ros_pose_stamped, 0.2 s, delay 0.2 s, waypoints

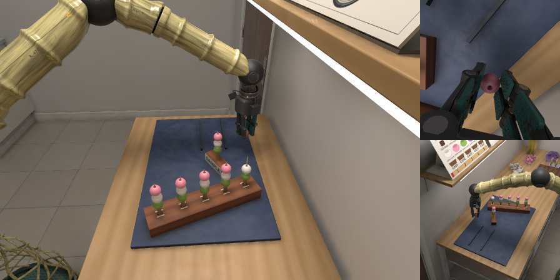R 653 -824 110, 1 -1 -100, 72 -69 1, 26. Base. Camera -141 -918 647, 77 23 -59, 29 -96 0
pose: {position: {x: 0.6534, y: -0.8237, z: 0.1105}, orientation: {x: 0.919, y: 0.394, z: 0.003, w: 0.006}}
gripper: {position: 0.0261}
base: {forward: 0.0000, left: 0.0000, turn_left: 0.000}

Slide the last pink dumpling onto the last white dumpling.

pose: {position: {x: 0.5741, y: -0.8400, z: 0.1668}, orientation: {x: 0.917, y: 0.398, z: -0.003, w: 0.002}}
gripper: {position: 0.0213}
base: {forward: 0.0000, left: 0.0001, turn_left: 0.000}
